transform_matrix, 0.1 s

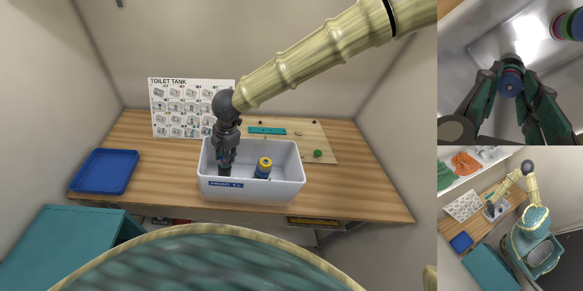R 519 101 176, 0 0 -100, -62 -79 0, 28. Base. Camera 125 20 703, 63 17 -75, 26 -97 0
matrix: 0.787 -0.617 -0.001 0.519 -0.617 -0.787 0.000 0.101 -0.001 0.001 -1.000 0.176; gripper: 0.028
base: 0.000 0.000 0.000

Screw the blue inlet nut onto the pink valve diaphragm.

matrix: 0.448 -0.894 0.000 0.518 -0.894 -0.448 -0.008 0.100 0.007 0.004 -1.000 0.175; gripper: 0.019
